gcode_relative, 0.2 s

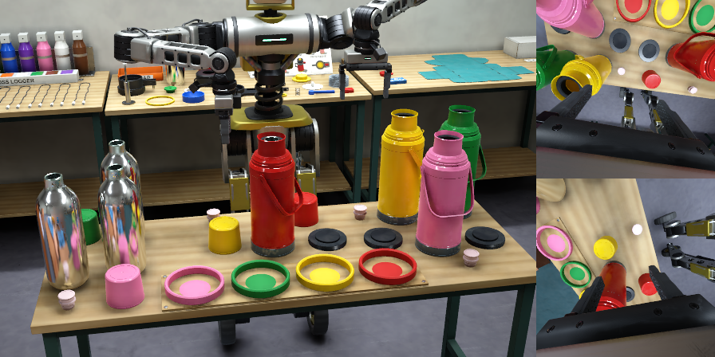R 406 -185 312, 0 1 -100, -99 14 0, 77. L 430 200 412, 0 0 -100, -8 -100 0, 110. Base. Camera 2176 -327 973, -90 13 -41, 15 99 -1

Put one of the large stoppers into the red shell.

T1 G91 G1 X-14.4 Y-9.5 Z-42.4 A0.0 B-0.2 C1.6 S72.3
